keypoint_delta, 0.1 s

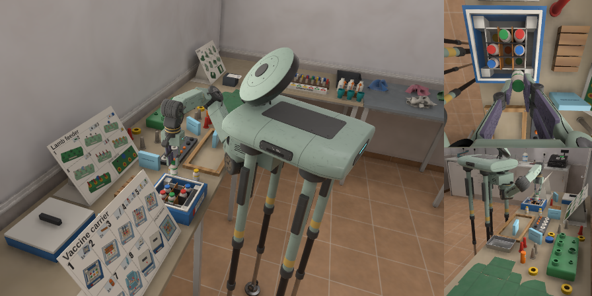R -158 772 1109, 1 100 1, -95 0 30, 21. Base. Camera 949, 3 53 85, 100 -7 0

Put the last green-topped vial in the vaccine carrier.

R491511480490500502507499497 B500500500
